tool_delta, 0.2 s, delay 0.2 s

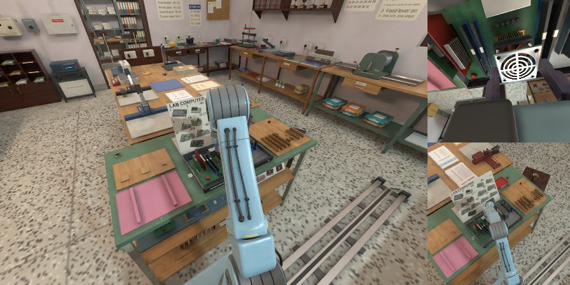R 20 555 657, 1 100 1, 86 -1 52, 61. Base. Camera 667, 0 62 79, 100 0 0

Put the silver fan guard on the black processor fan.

R501498505500499501491
